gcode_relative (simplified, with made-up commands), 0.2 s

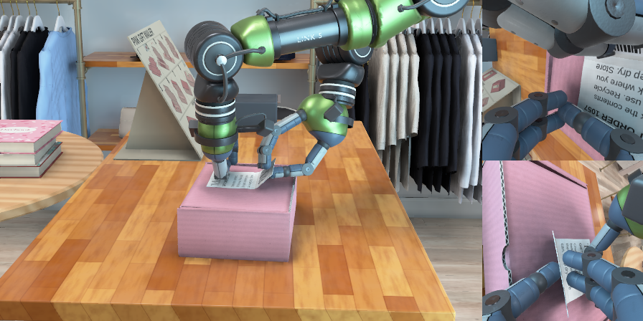R 327 342 102, 55 59 -59, 65 15 75, 2, tips 0 -10 145, 12 9 147, -12 11 147. L 414 328 97, 22 -74 -64, -18 61 -77, 0, tips 0 4 144, 12 -5 146, -12 -4 146. Base. Camera -69 1387 422, 38 -89 -27, -92 -40 0

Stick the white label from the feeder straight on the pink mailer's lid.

T1 G91 G1 X0.2 Y0.1 Z0.5 A0.0 B0.0 C0.0 S15.8
T1 M100 (thumb) 0.0 -6.0 0.0
T1 M100 (index) 0.0 3.7 -0.1
T1 M100 (middle) 0.0 1.7 -0.1
T2 G91 G1 X0.4 Y0.1 Z-6.7
